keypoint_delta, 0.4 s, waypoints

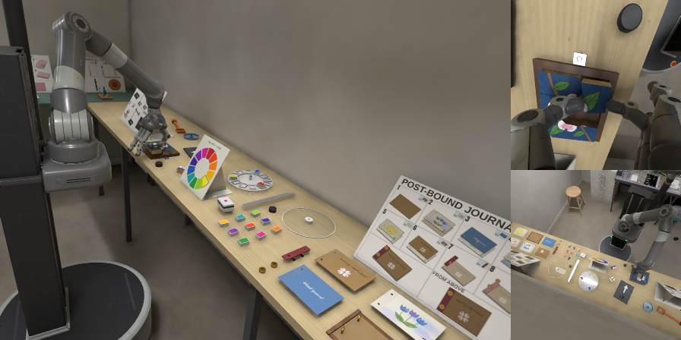R -442 582 1494, -2 100 1, -71 -1 -70, 35, tips 0 -31 159, 30 97 176, 0 27 161, -30 106 171. Base. Camera 625, 5 40 92, 99 -12 0

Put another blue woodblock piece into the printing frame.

R501508501489501490511501512t500512494i500500500m500481491r500502499 B500500500
